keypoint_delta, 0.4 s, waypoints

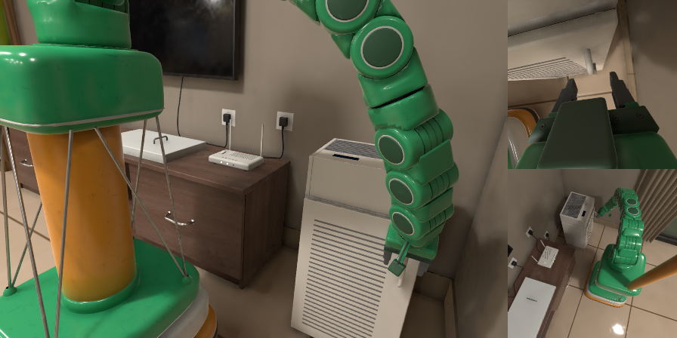R 377 436 593, 24 87 43, 86 1 -50, 63. Camera 855, 1 34 94, 100 -4 0

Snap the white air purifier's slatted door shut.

R468429465475499513521502489
